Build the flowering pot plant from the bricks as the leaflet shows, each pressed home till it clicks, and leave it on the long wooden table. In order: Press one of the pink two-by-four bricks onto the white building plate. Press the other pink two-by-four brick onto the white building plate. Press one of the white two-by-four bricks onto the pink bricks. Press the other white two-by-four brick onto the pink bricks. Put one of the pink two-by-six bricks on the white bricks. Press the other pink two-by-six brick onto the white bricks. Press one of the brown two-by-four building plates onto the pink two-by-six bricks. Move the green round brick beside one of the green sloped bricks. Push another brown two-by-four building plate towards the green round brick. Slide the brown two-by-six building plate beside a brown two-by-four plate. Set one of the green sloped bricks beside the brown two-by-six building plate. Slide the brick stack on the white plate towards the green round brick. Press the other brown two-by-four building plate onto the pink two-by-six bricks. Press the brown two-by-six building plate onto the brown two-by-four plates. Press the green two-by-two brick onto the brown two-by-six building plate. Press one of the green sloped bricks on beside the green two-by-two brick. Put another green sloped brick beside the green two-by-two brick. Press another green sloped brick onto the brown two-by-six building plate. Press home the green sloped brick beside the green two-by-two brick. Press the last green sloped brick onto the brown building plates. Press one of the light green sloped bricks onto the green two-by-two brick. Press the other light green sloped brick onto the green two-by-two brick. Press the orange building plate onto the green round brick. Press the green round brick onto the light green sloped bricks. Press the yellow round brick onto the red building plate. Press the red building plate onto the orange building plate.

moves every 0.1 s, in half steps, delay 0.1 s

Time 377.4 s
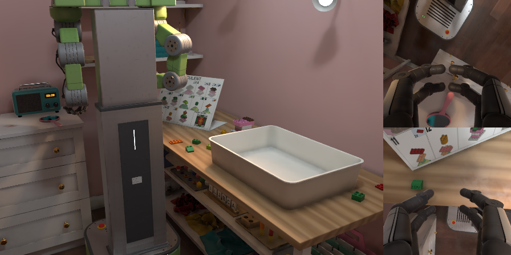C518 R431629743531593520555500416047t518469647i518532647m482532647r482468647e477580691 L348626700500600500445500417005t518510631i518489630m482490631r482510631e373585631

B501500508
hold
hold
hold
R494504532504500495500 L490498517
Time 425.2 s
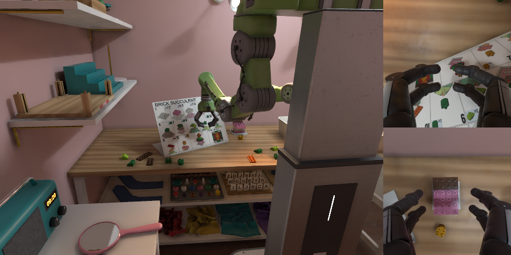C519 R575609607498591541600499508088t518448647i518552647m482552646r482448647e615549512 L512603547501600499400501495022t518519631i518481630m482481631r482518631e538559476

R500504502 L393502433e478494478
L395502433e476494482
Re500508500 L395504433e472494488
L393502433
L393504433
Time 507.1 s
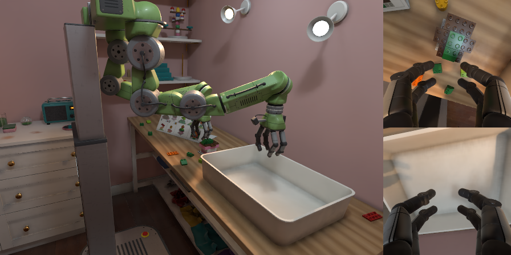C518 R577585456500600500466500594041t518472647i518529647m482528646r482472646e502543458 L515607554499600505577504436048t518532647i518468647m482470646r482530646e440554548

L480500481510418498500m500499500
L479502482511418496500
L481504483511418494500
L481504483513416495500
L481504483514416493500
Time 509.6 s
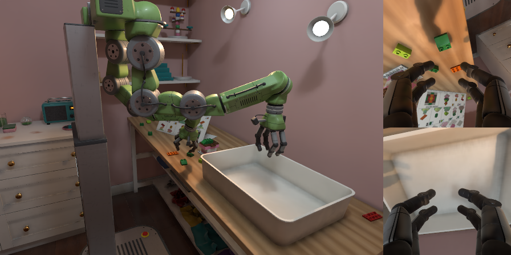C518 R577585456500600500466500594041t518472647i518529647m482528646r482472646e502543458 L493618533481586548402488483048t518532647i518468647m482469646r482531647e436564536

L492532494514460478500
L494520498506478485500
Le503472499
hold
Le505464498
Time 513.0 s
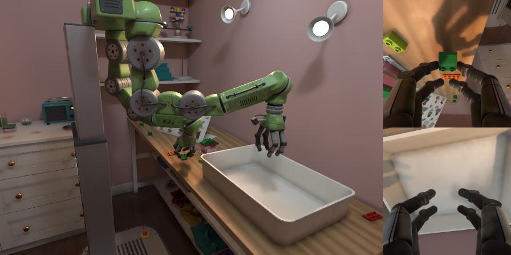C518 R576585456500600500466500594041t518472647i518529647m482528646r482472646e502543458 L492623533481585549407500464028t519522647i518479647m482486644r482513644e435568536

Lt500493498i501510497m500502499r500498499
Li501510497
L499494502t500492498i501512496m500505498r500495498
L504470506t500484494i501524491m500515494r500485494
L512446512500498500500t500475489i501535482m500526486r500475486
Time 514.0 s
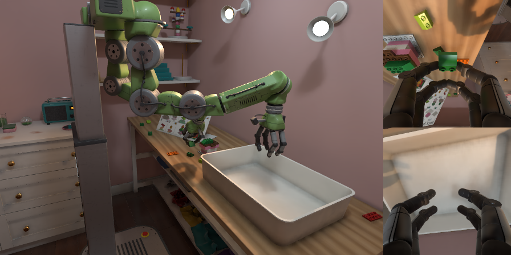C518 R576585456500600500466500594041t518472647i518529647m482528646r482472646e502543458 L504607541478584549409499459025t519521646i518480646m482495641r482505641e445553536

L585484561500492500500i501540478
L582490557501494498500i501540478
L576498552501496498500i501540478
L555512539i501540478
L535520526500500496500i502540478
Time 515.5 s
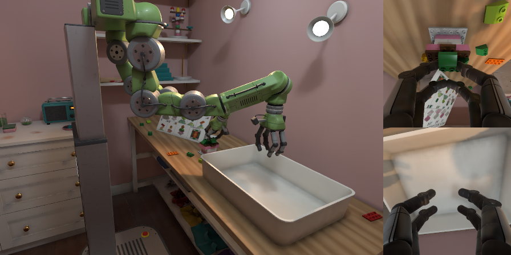C518 R577585456500600500466500594041t518472647i518529647m482528646r482472646e502543458 L531610560473584548412499452025t519521646i518480646m482495641r482505641e471551540

L497506501i502540478
Li502540478
L497500501i502540478
Li502540478
Li502540478
Li502540478
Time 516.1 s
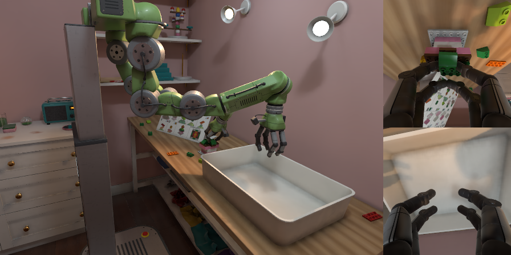C518 R577585456500600500466500594041t518472647i518529647m482528646r482472646e502543458 L531613560474584548412499452025t518521646i518480646m482495641r482505641e471553540

L495498502501498498500i502540478
L494500504502496496500t501472487i502540478
L494502504i502540478
L495504502i502540478
L496504500i502540478
L497504501i502540478
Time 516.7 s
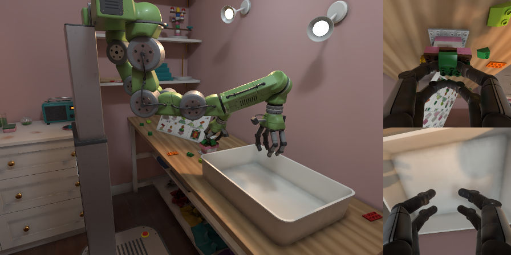C518 R576585456500600500466500594041t518472647i518529647m482528646r482472646e502543458 L531613560474584548413501451025t518521646i518480646m482495641r482505641e470553540

L497506501i502540478
L497510501i502540478
L495514502i502540478
L497518503i502540478
L494522504500500500500i502540478
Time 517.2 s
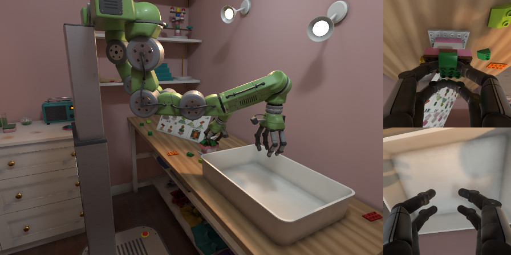C518 R576584456500600500466500594041t518472647i518529647m482528646r482472646e502543458 L531614560474584548413502451025t518521646i518480646m482495641r482505641e471554540

L493526506
hold
hold
L493520506
L494514504
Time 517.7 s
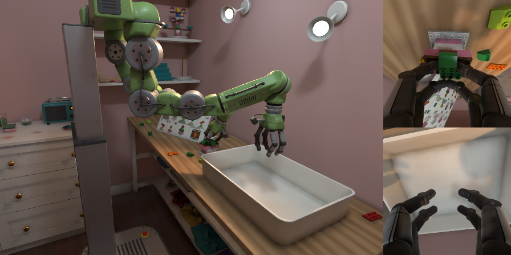C518 R576584455500600500466500594041t518472647i518529647m482528646r482472646e502543458 L531614560475585547413502451025t517521646i518480646m482495641r482505641e471554540

L495508502
L495504502
L496502500
hold
hold
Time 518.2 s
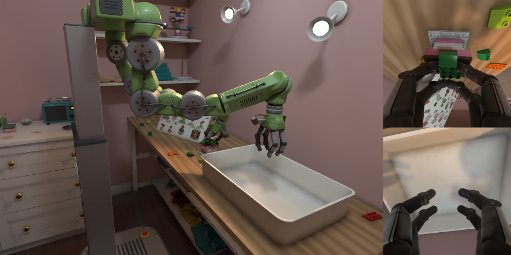C518 R577585456500600500466500594041t518472647i518529647m482528646r482472646e502543458 L531614560474584548413501451025t518521646i518480646m482495641r482505641e471554540

Lt500478492i500531486m500517491r500483491
Lt500492498i500511497m500506498r500494498
Lt500501500i500500501m500499500r500501500
Lt500501500i500499500
L495504502t500502500i500498500m500499500r500501500
Lt500502500i500497500m500498500r500502500
Lt500506500i500494500m500492501r500508501
Lt501509500i500491500m500485503r500516503
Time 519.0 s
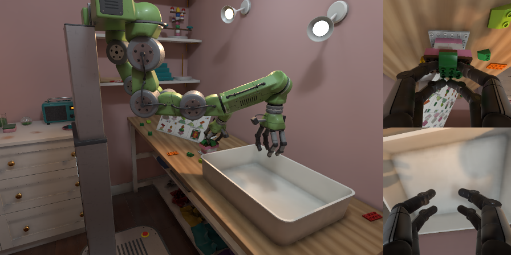C518 R576585456500600500466500594041t518472647i518529647m482528646r482472646e502543458 L531614560475584548413502451030t517524646i518478646m482491642r482508642e470554540

Lt501510501i500491501m500484504r500517504
Lt501505501i500492501m500488503r500513503
Lt500499501i500492502m500493502r500508502
Lt500497500i500493501m500496501r500505501
Li500500501r500506501
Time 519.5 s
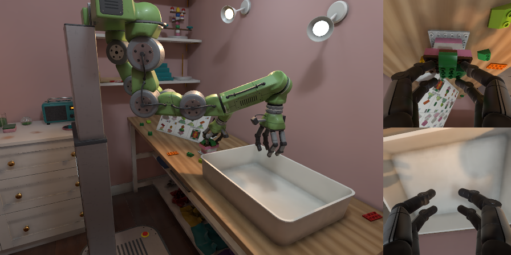C518 R576585456500600500466500594041t518472647i518529647m482528646r482472646e502543458 L531614560475584548413502451047t518531647i518468647m482474646r482524645e470554540

Lt500498500i500503500m500498500r500506502
L495500502i500504500r500507502
Lt500499500r500508502
L496496500t500502500i500499499m500497500r500510501
L494472499m500497500r500510501
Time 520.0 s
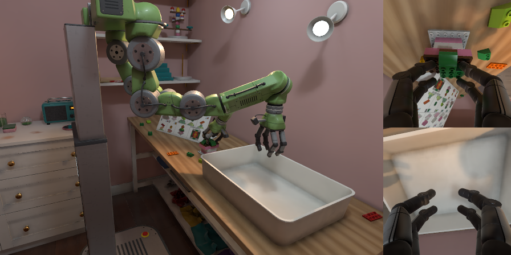C518 R576585456500600500466500594041t518472647i518529647m482528646r482472646e502543458 L531614560474584548413501451043t518529647i518471647m482471647r482531647e470554540

L490446498498504499500r500504500
L469448491488518502500t500501500i500499500r500498500
L448466484481532505500
Re502502501 L438486482478542506500e423508508
L440498483478546506500r500498499
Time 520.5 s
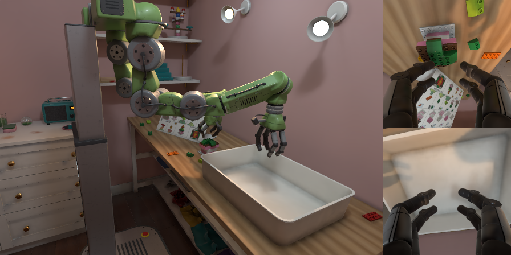C518 R576585456500600500466500594041t518472647i518529647m482528646r482472646e502543458 L522604557483589542405495471046t518531647i518469646m482469647r482533647e456554541

L442504488479548504500
L444508493479548504500
L446510503481548503500
L450516509484550502500
L458530512486550498500
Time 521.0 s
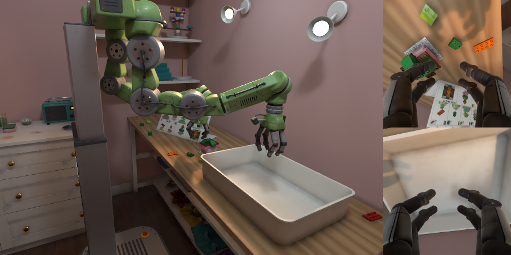C518 R577585456500600500466500594041t518472647i518529647m482528646r482472646e502543458 L508607556498595530402492518046t518531647i518469646m482469647r482531646e434560545

L471542511486550496500
L481552509489548495500
L489556506491542496500
L492554503493530497500
L495544502495520496500
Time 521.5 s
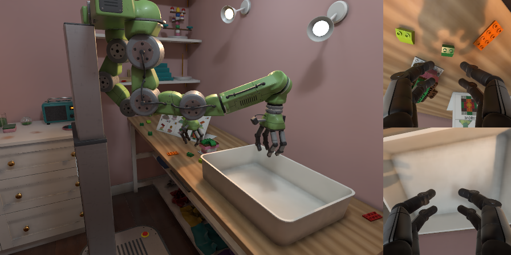C518 R576585456500600500466500594041t518472647i518529647m482528646r482472646e502543458 L504621557510598518416498555047t518531647i518469646m482469647r482531646e421567547

L497524501
hold
hold
hold
L497520501500502500500
L497540501500504500500t500497500i500502500m500503500r500498500
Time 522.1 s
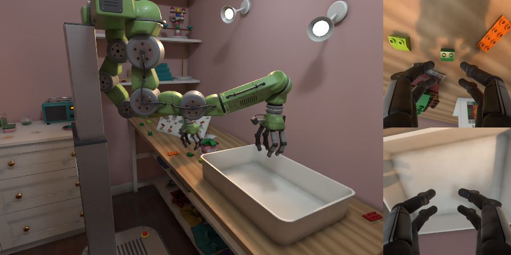C518 R576585456500600500466500594041t518472647i518529647m482528646r482472646e502543458 L504624557512598517419500558047t518531647i518469646m482469647r482531646e420569547

L497542501t500491500i500508500m500508500r500492500
L498530499t500495500i500505500m500505500r500495500
L498518499t500492498i500511498m500511498r500489498
L498510499t500497500i500501500m500502500r500499500
Lt500496500i500504500m500504500r500496500
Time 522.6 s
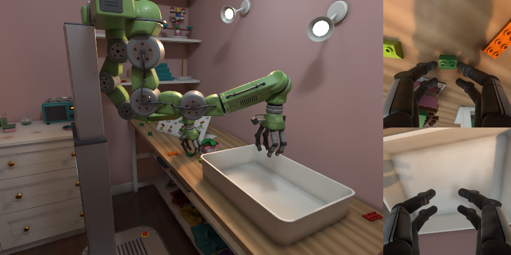C518 R576585456500600500466500594041t518472647i518529647m482528646r482472646e502543458 L504633557512598517420500559032t518524646i518476646m482476646r482525646e419571547

L497502501t500498500m500502500
Lt500488496i500519494m500518494r500483495
Lt500480491i500531486m500529486r500471487
Lt500480491
Lt500480492i500527489m500511495r500488495
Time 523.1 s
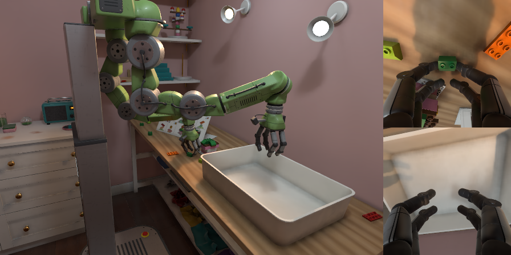C518 R576585456500600500466500594041t518472647i518529647m482528646r482472646e502543458 L504633557512598517420500560026t518521646i518479646m482494641r482508641e419571547

L497498501t500485495i500522492m500505500r500495499
L497496501t500487496i500519494m500502501r500498500
L497492501t500489497i500516495m500499501r500500501
L498488499t500492498i500512497m500496502r500503502
L498478499t500494498i500509497m500494502r500506502
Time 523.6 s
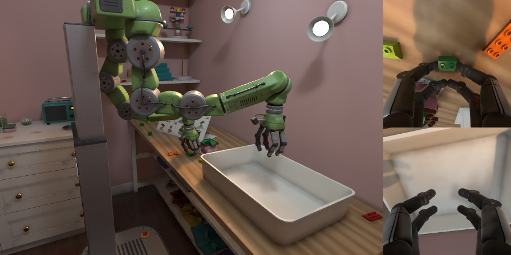C518 R576585456500600500466500594041t518472647i518529647m482528646r482472646e502543458 L504632557512598517420500560027t518521647i518478646m482493642r482508643e419571547

L498470499t500495498i500507498m500493502r500507502
L497464501t500496499i500506499m500493502r500507502
L497462501t500496499i500505499m500494502r500506502
L497474501t500495499i500507499m500498501r500502501
Lt500494499i500509498m500502500r500498500
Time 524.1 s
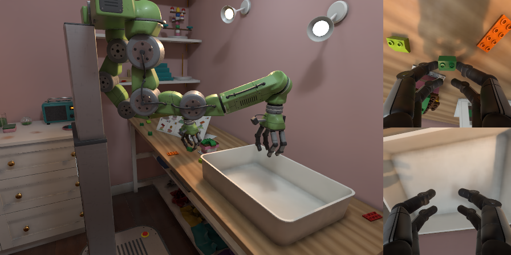C518 R576585456500600500466500594041t518472647i518529647m482528646r482472646e502543458 L504624557513598517420500560028t518521647i518478647m482485645r482516645e419569547

Lt500494498i500510497m500503499r500497499
L500500500i500508497m500502499r500499499
L500496500500498500500t500493498i500510497m500502499r500498499
L501474503498484499500t500485495i500521492m500513495r500487495
L503450503496468500500t500476489i500534483m500524487r500475487
